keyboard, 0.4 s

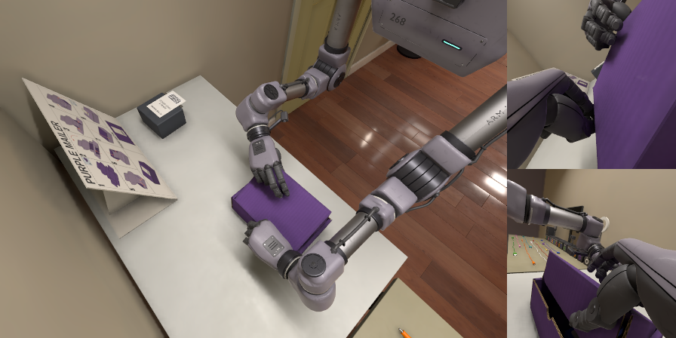R 105 616 332, 45 73 -51, -12 -52 -85, 68, tips 18 5 125, 24 88 126, 5 87 125, -11 40 66, -27 38 60. L 37 682 223, -34 86 39, 57 52 -64, 0, tips 15 -41 124, 21 -51 125, 5 -49 124, -12 -41 61, -27 -39 55. Base. Camera 746, 4 85 52, 100 -4 0

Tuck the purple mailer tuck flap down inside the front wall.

R> d8 f10 w11 k10 j10 x51 thumb 2 26 -5 index -2 -17 -2 middle 0 -17 -2 ring 0 1 -2 little 0 0 -3
